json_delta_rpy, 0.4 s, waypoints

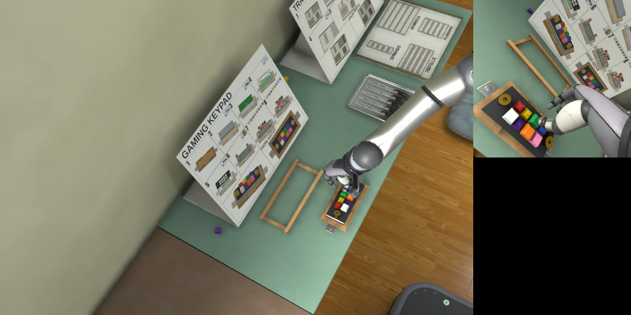R 494 -59 56, -22 1 -97, 97 -2 -22, 10, tips 13 24 105, 13 56 105, 5 36 62, -8 34 56. Base. Camera 273 583 1312, 35 -40 -85, -84 -53 -10

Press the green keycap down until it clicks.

{"arm": {"position": {"x": 0.1, "y": 0.3, "z": -12.1}, "thumb": {"thumb_x": 0.1, "thumb_y": -0.3, "thumb_z": 0.0}, "index": {"index_x": -0.1, "index_y": 0.6, "index_z": 0.0}, "middle": {"middle_x": 0.0, "middle_y": -0.1, "middle_z": 0.0}, "ring": {"ring_x": 0.0, "ring_y": 0.0, "ring_z": 0.1}}, "base": {"forward": 0.1, "left": 0.1, "turn_left": 0.0}}
